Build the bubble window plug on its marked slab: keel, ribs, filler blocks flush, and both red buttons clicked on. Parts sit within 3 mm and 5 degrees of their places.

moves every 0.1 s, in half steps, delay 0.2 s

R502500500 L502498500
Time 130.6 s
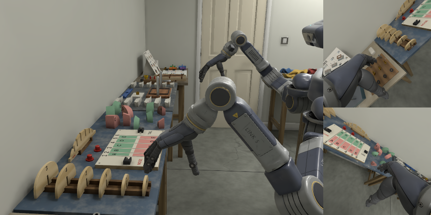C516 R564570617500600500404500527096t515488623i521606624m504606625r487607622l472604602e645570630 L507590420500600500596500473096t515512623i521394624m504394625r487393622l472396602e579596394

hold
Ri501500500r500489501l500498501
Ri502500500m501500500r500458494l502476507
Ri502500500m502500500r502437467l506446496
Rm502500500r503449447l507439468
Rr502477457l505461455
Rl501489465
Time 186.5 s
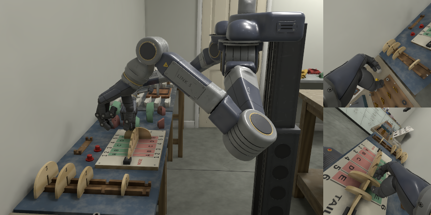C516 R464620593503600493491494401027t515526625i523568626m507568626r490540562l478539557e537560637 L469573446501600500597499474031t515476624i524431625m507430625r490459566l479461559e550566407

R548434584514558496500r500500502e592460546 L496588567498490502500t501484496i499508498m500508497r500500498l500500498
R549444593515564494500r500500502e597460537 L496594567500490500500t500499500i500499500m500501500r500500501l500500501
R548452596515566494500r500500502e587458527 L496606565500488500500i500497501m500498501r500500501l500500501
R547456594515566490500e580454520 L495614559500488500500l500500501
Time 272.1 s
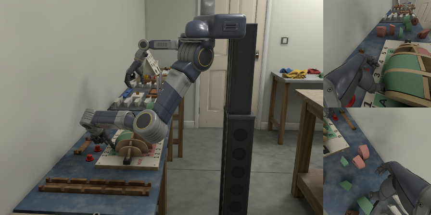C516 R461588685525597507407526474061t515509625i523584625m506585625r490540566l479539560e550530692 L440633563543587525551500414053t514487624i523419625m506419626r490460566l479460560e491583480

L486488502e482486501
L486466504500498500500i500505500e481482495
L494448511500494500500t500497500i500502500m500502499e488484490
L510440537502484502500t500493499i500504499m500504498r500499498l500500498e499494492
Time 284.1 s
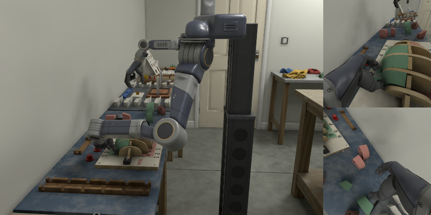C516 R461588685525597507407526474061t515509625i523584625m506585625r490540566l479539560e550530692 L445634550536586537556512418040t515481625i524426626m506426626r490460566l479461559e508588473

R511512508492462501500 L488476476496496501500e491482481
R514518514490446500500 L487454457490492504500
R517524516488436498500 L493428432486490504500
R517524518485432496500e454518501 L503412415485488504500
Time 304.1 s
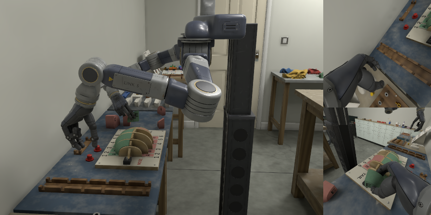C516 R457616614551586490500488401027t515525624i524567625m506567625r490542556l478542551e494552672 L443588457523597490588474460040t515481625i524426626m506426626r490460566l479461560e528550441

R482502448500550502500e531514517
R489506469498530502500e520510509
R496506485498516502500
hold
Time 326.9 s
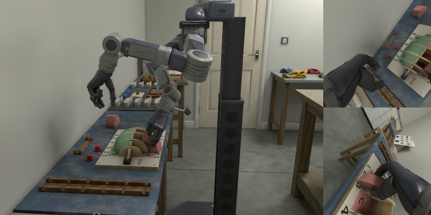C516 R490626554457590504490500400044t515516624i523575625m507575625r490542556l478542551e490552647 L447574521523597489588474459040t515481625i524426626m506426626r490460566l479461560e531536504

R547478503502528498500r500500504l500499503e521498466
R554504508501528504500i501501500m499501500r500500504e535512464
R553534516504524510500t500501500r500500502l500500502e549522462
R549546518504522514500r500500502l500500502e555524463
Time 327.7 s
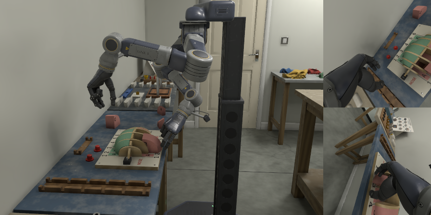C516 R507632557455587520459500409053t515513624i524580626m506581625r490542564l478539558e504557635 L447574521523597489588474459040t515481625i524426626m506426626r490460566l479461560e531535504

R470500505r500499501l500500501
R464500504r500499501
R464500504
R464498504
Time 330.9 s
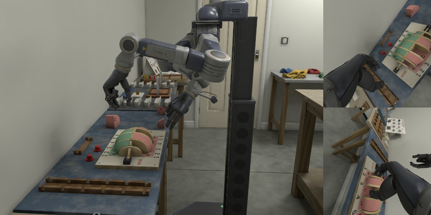C516 R523606555454586521459500409053t515513624i524580626m506581625r490540566l479539559e516547636 L473573518523597490588475460040t515481625i524426626m506426626r490460566l479461560e557535502

B486500500
hold
R488502504
hold
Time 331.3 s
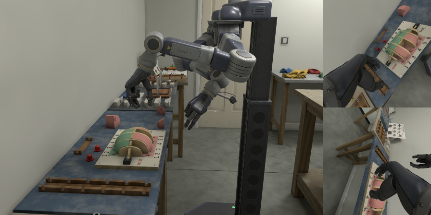C516 R531606555454586521459500409053t515513624i524580626m506581625r490540566l479539559e524547636 L482573517523597490588475460040t515481625i524426626m506426626r490460566l479461560e564535501

hold
hold
hold
hold
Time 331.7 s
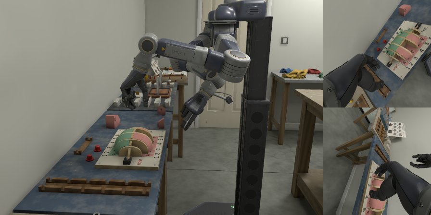C516 R529607555455587521458500409053t515513624i524580626m506581625r490540566l479539559e524547636 L479574518523597489588474460040t515481625i524426626m506426626r490460566l479461560e564535501

hold
hold
R495500517497504494500t500502500i500498500m500498500
R490502538496510488500t500504500
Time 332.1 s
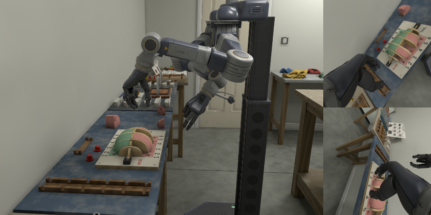C516 R529607555455587521459500409053t515513624i524580626m506581625r490540566l479539559e524547636 L480574517523597490588474460040t515481625i524426626m506426626r490460566l479461560e564535501

R478508566493520481500t500502500
R466512592490528473500t500504500i499497500m500498500e465528597
R458514608485532468500t500499500i499500500m500499500e467532623
R457516612483534468500t500499500e481536637
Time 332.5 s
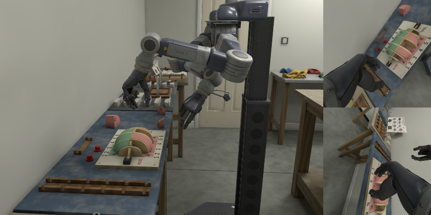C516 R525609568471593521446502416048t515516624i524578626m506579625r490540566l479539559e518552651 L480574517523597490588475460040t515481625i524426626m506426626r490460566l479461560e564535501

R457516614481534469500i500501500e501536646
R457516614479534471500e518532653
R458516616478534473500e539528654
R458516616478534473500e556520651
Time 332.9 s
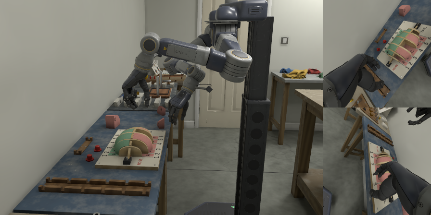C516 R517612590495599512430505429048t515515624i523578626m506578625r490540566l479539559e518560683 L480574518523597490588474460040t515481625i524426626m506426626r490460566l479461560e564535501

R458518618476534473500e571508645
R458518618472534476500e582494635
R456518620470534478500e588484624
R458518620471534480500e588472608
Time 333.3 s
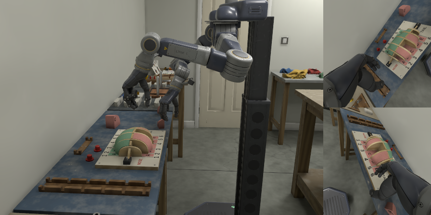C516 R508617617517598488414509450048t515515624i523578626m506578625r490540566l479539559e533562715 L480574518523597490588474460040t515481625i524426626m506426626r490460566l479461560e564535501

R462520615471532482500e579462589
R464518607472530486500e562454571
R474512579478524491500
R483506549487514496500
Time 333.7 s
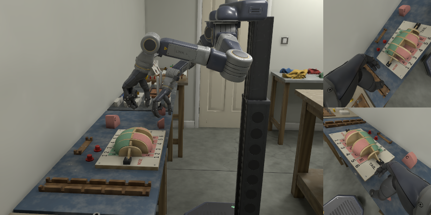C516 R500620638524590464406512467048t515515624i523578626m506578625r490540566l479539559e550554735 L480574518523597490588474460040t515481625i524426626m506426626r490460566l479461560e564536501

R494504523493506497500
R498502511
hold
hold
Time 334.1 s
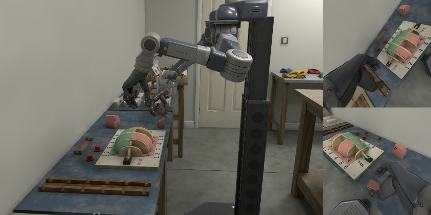C516 R497622647523586454404512475048t515515624i523578626m506578625r490540566l479539559e553550739 L480574518523597489588474460040t515481625i524426626m506426626r490460566l479461560e564536501

hold
R504506499
R502514500
R502528500500498500500
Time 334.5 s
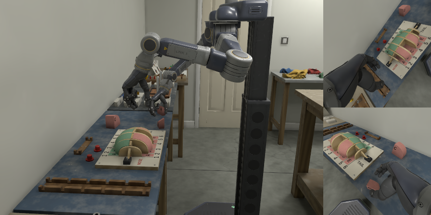C516 R497622647523586454404513475048t515515624i523578626m506578625r490540566l479539559e553551739 L480574518523597489588474460040t515481625i524426626m506426626r490460566l479461560e564536501

R502540500500496500500
R502544498500496500500
R502544498500496500500
R502532500
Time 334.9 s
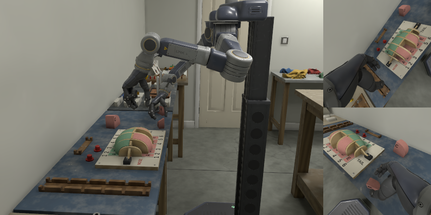C516 R497629646524586455405513473048t515515624i523578626m506578625r490540566l479539559e550552737 L480574518523597489588474460040t515481625i524426626m506426626r490460566l479461560e564536501

R502520502500498502500
R502508500
hold
hold
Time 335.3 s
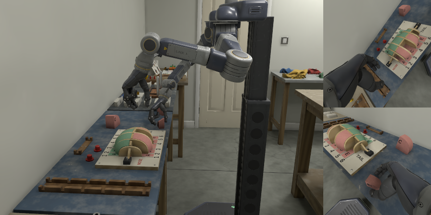C516 R497635646525586455405512471048t515515624i523578626m506578625r490540566l479539559e549553735 L480574518523597489588474460040t515481625i524426626m506426626r490460566l479461560e564536501

hold
Rt500505500i500494500m500495500
hold
Rt500505500i500494500m500495500
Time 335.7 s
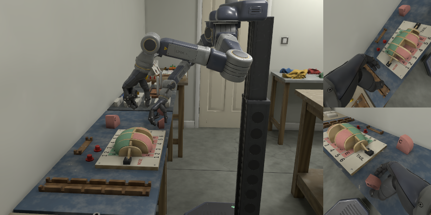C516 R497635646525586455405512471048t515515624i523578626m506578625r490540566l479539559e549554735 L480574518523597489588474460040t515481625i524426626m506426626r490460566l479461560e564536501

Rt500504500i500494500m500495500
Rt500504500i500494500m500495500
Rt500504500i500494500m500495500
Rt500504500i500494500m500495500
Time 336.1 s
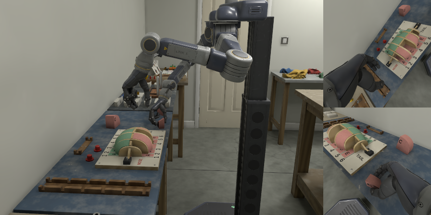C516 R497635646525586455405512471033t515522625i523569626m506570625r490540566l479539559e549554735 L480574518523597489588474460040t515481625i524426626m506426626r490460566l479461560e564536501

Rt500500499i500499500m500495500
Rt500502499i500497499m500499499
Rt501507499i500496499m500499499r500500499
Rt501512498i500494498m500497498r500500497l501500497
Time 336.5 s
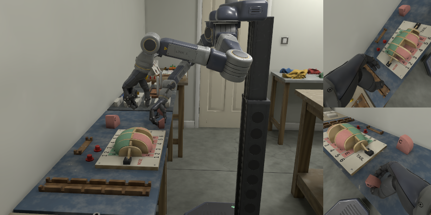C516 R497635646525586455405512471030t515521624i524566626m506566626r490540566l479539559e549554735 L480574518523597489588474460040t515481625i524426626m506426626r490460566l479461560e564536501

Rt501514497i499493498m500495498
R501498496498504500500r500500497
R502494488498512500500t501512498r500500497l501500497
R502488473500526500500
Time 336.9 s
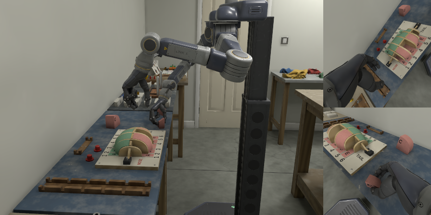C516 R497635646524586455405512471028t515523624i524566626m506567625r490540563l479539557e550555735 L480574518523597489588474460040t515481625i524426626m506426626r490460566l479461560e564536501

R500482460502542500500r500500497
R494476450502554500500r500500497l500500498e605608394
R491472441500562500500
R490470435500566500500
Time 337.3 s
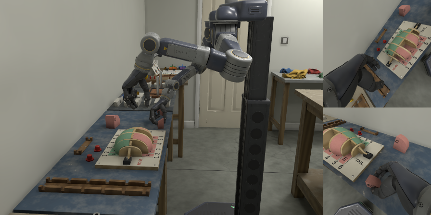C516 R496633639514586450401513495028t515523624i524566626m506567625r490540560l480539554e570575720 L480574518523597489588474460040t515481625i524426626m506426626r490460566l479461560e564535501

R489466431500568500500t502512497r500501498l500501499
R489466429500568502500
R493470430502568502500
R497472430502568500500r499501499l500501499e526500318
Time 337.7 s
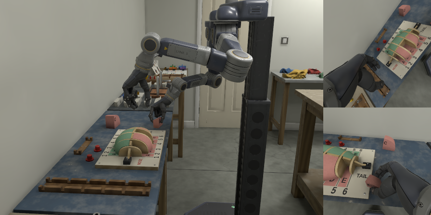C516 R492626624488585449411513543028t515524624i524566626m506567625r491540558l479540553e580587690 L480574517523597490588474460040t515481625i524426626m506426626r490460566l479461560e564535501

R497472428500568500500e530476305
R501474427500566498500e516452317
R493470432502562500500r500502499l500501499e492434337
R493472440502552502500e485428367
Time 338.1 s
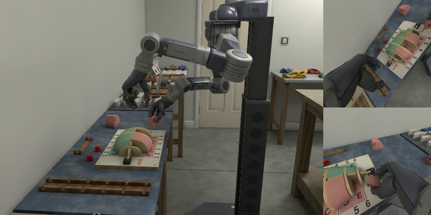C516 R489620610465586462444513582028t515524624i524566626m506567625r490541557l478541552e584583651 L480574517523597489588474460040t515481625i524426626m506426626r490460566l479461560e564535501

R496480460500536502500e482444414
R499488480498520502500
R501494494500510500500
hold
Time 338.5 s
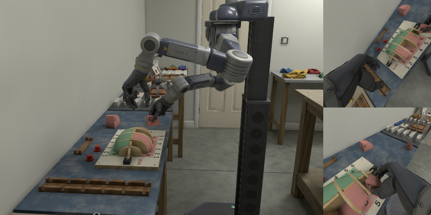C516 R487615599453586478476512596028t515524624i524566626m506567625r490543556l478542551e581572631 L480574517523597490588474460040t515481625i524426626m506426626r490460566l479461560e564535501

R502498500
hold
hold
hold
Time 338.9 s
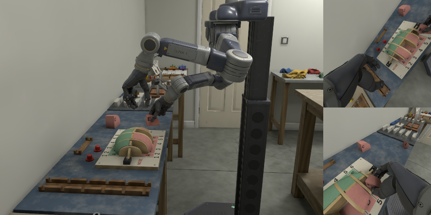C516 R487615598454586479478512597028t515524624i524566626m506567625r490543556l478542551e580571629 L480574517523597489588474460040t515481625i524426626m506426626r490460566l479461560e564535501

R503502504500502502500
R501508504500504502500
R501514504500504502500
R500520502500504502500e496494490
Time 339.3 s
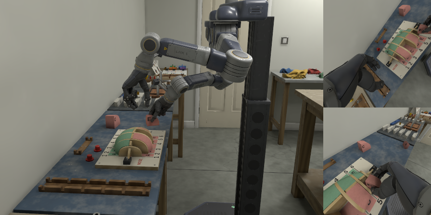C516 R487615598453586479478511597028t515524624i524566626m506567625r490543556l478542551e580571629 L480574517523597490588474460040t515481625i524426626m506426626r490460566l479461560e564535501

R500528500e498490488
R502532498500500500500e495494493
R502534500
R502532502
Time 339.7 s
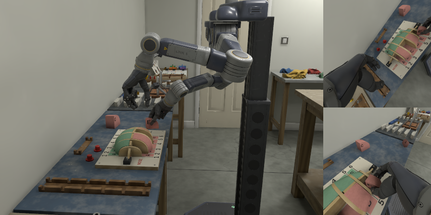C516 R486621598452585481480511597028t515524624i524566626m506567625r490543556l478542551e579570628 L480574517523597490588474460040t515481625i524426626m506426626r490460566l479461560e564535501

R502532502
R502532502
R502524502
R502514502
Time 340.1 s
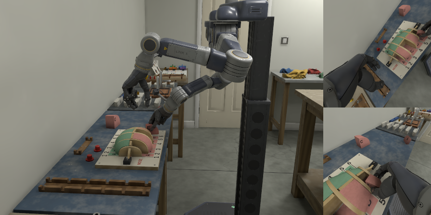C516 R486628598452586481480511597028t515524624i524566626m506567625r490543556l478542551e577570629 L480574518523597489588474460040t515481625i524426626m506426626r490460566l479461560e564535501

hold
hold
hold
Rt501506499i500496499m500498499
